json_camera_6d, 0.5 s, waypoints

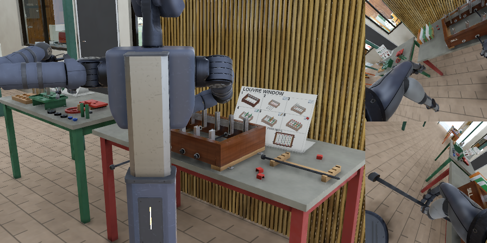R -195 156 1722, -1 96 26, -72 -19 67, 5, tips 14 37 124, 23 57 125, 6 58 125, -10 43 56, -22 42 51. L -511 -122 1675, 1 96 28, -33 27 -91, 96, tips 15 12 123, 21 -106 124, 4 -106 125, -13 -107 122, -28 -104 102. Base. Camera 683, -1 -96 -28
{"right": {"position": [-0.195, 0.156, 1.722], "rotation": [-0.699, 0.184, -0.691, -0.715, -0.189, 0.673], "gripper": 0.005, "thumb": [0.014, 0.037, 0.124], "index": [0.023, 0.057, 0.125], "middle": [0.006, 0.058, 0.125], "ring": [-0.010, 0.043, 0.056], "little": [-0.022, 0.042, 0.051]}, "left": {"position": [-0.511, -0.122, 1.675], "rotation": [0.945, 0.083, -0.317, -0.327, 0.269, -0.906], "gripper": 0.096, "thumb": [0.015, 0.012, 0.123], "index": [0.021, -0.106, 0.124], "middle": [0.004, -0.106, 0.125], "ring": [-0.013, -0.107, 0.122], "little": [-0.028, -0.104, 0.102]}, "base": [0.000, 0.000, 0.000]}

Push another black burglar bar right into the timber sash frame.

{"right": {"position": [-0.183, 0.152, 1.739], "rotation": [-0.705, 0.193, -0.683, -0.709, -0.196, 0.677], "gripper": 0.000, "thumb": [0.016, 0.051, 0.119], "index": [0.022, 0.049, 0.122], "middle": [0.005, 0.052, 0.122], "ring": [-0.010, 0.043, 0.056], "little": [-0.021, 0.042, 0.051]}, "left": {"position": [-0.511, -0.122, 1.675], "rotation": [0.945, 0.083, -0.317, -0.327, 0.269, -0.906], "gripper": 0.096, "thumb": [0.015, 0.012, 0.123], "index": [0.021, -0.106, 0.124], "middle": [0.004, -0.106, 0.125], "ring": [-0.013, -0.107, 0.122], "little": [-0.028, -0.104, 0.102]}, "base": [0.000, 0.000, 0.000]}
